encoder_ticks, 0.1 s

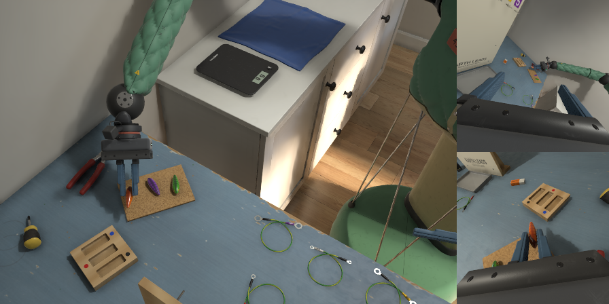R joints 102 33 -130 82 -10 26 -81, 947 -99 64, 25 74 -63, 95 -32 -1, 17. L joints -10 53 28 137 -91 48 13, 587 379 296, 73 -66 -19, -53 -72 44, 110. Torso joints 618. Camera 950 540 910, -24 -60 -76, -93 37 0
3214,2420,569,2980,1936,2347,1130,17,1938,2655,2365,3611,1017,2593,2194,110,618

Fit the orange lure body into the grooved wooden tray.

3240,2386,533,3008,1954,2223,1211,15,1939,2655,2364,3611,1016,2593,2195,110,618
